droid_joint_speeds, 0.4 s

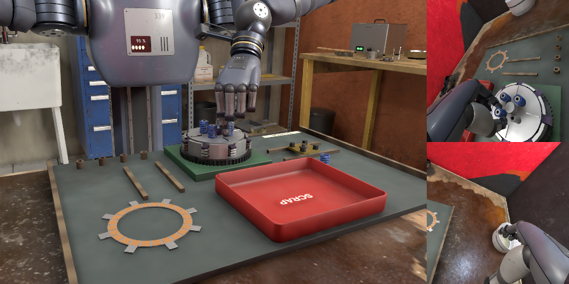R joints 107 70 -69 118 -103 106 -117, 461 -346 297, 0 0 -100, 92 -39 0, 96, tips 15 -12 123, 21 106 124, 4 106 125, -13 107 122, -28 104 102. L joints 111 40 -117 124 66 -44 55, 465 58 82, 0 0 -100, -75 66 0, 7, tips 15 -31 125, 16 -61 126, 6 -43 74, -10 -40 66, -21 -39 60. Torso joints 529. Camera 1061 -232 268, -87 38 -31, 40 92 2

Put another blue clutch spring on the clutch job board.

[0.00, 0.00, 0.00, 0.00, 0.00, 0.00, 0.00, 0.00, 0.000, 0.000, 0.000, 0.000, 0.000, 0.000, 0.000, 0.000, 0.000, 0.000, 0.000, 0.000, 0.000, 0.000, 0.000, 0.00, 0.00, 0.00, 0.00, 0.00, 0.00, 0.00, 1.00, 0.002, -0.019, -0.008, 0.002, 0.014, -0.005, 0.000, -0.001, -0.007, 0.000, -0.002, -0.007, 0.002, 0.002, -0.006, 0.000]
